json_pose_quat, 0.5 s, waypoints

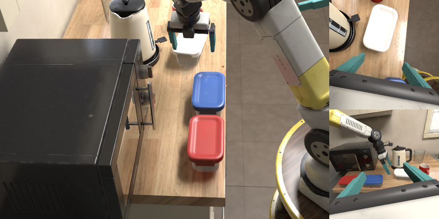R 437 -113 311, 63 75 -23, 78 -62 13, 110. L 656 94 123, 20 -26 -94, -78 -62 1, 110. Camera -299 918 1016, 60 -43 -68, -63 -77 -7
{"right": {"position": [0.437, -0.113, 0.311], "rotation": [0.225, -0.687, -0.375, -0.580], "gripper": 0.110}, "left": {"position": [0.656, 0.094, 0.123], "rotation": [0.076, 0.889, -0.427, 0.150], "gripper": 0.110}}

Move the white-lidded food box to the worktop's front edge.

{"right": {"position": [0.437, -0.114, 0.310]}, "left": {"position": [0.720, 0.068, 0.121], "rotation": [0.103, 0.866, -0.445, 0.206]}}
